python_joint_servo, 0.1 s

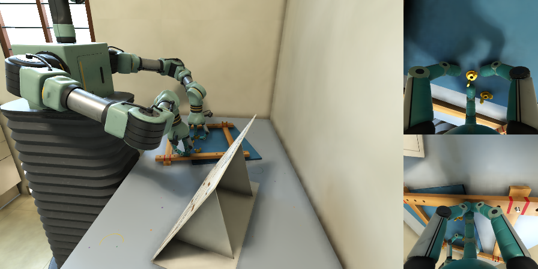R joints 73 16 -93 114 -155 99 95, 436 32 44, 26 16 -95, -88 44 -17, 0, tips 0 -7 146, 3 3 145, -7 1 146. L joints 79 49 -101 108 -130 88 19, 451 256 7, 0 0 -100, 95 -30 0, 38, tips 0 27 132, 24 -14 132, -23 -13 132. Torso joints 382. Base. Camera 583 -795 500, -9 91 -41, 99 11 1
right.servo_j([1.282, 0.274, -1.629, 1.989, -2.708, 1.730, 1.659])
right.gripper.move(0.000)
right.move_thumb(0.000, -0.007, 0.146)
right.move_index(0.003, 0.003, 0.145)
right.move_middle(-0.007, 0.001, 0.146)
left.servo_j([1.378, 0.857, -1.770, 1.888, -2.262, 1.533, 0.326])
left.gripper.move(0.038)
left.move_thumb(0.000, 0.027, 0.132)
left.move_index(0.024, -0.014, 0.132)
left.move_middle(-0.023, -0.013, 0.132)
torso.move(0.382)
base.move(0.000, 0.000, 0.000)

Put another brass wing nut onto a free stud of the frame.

right.servo_j([1.278, 0.273, -1.633, 1.984, -2.708, 1.729, 1.657])
right.gripper.move(0.032)
right.move_thumb(0.000, 0.017, 0.130)
right.move_index(-0.024, -0.013, 0.122)
right.move_middle(0.024, -0.014, 0.121)
left.servo_j([1.377, 0.856, -1.770, 1.887, -2.262, 1.531, 0.327])
left.gripper.move(0.031)
left.move_thumb(0.000, 0.023, 0.132)
left.move_index(0.020, -0.012, 0.132)
left.move_middle(-0.020, -0.011, 0.132)
